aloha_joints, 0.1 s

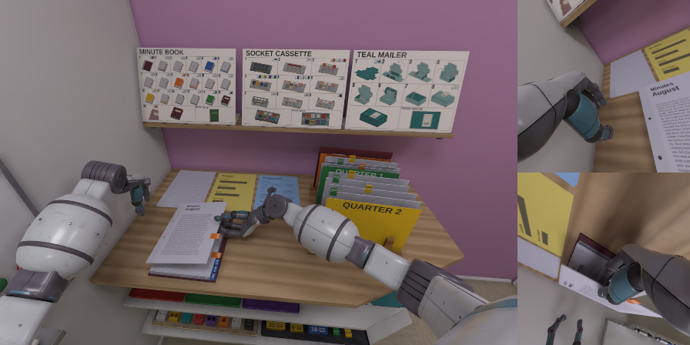R joints 36 41 -34 86 90 -48 129, 758 -179 88, 53 85 6, -2 8 -100, 0, tips 21 49 153, 34 66 154, 8 67 154. L joints 60 14 -37 72 25 -69 19, 896 65 157, 6 -2 -100, -98 20 -6, 52, tips 21 -22 153, 30 -94 154, 6 -94 154. Torso joints 556. Base. Head -26 34. Camera 125 -39 735, 75 -36 -56, -44 -90 0
[1.040, 0.248, -0.643, 1.259, 0.439, -1.203, 0.336, 0.43, 0.021, -0.022, 0.153, 0.030, -0.094, 0.154, 0.006, -0.094, 0.154, 0.626, 0.711, -0.600, 1.503, 1.572, -0.840, 2.245, 0.00, 0.021, 0.049, 0.153, 0.034, 0.066, 0.154, 0.008, 0.067, 0.154, 0.556, 0.000, 0.000, 0.000, -0.452, 0.593]

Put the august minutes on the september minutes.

[1.039, 0.248, -0.643, 1.259, 0.439, -1.204, 0.336, 0.44, 0.021, -0.022, 0.153, 0.030, -0.094, 0.154, 0.006, -0.094, 0.154, 0.613, 0.705, -0.593, 1.495, 1.577, -0.825, 2.211, 0.00, 0.025, 0.074, 0.142, 0.031, 0.056, 0.150, 0.007, 0.054, 0.148, 0.556, 0.000, 0.000, 0.000, -0.452, 0.593]
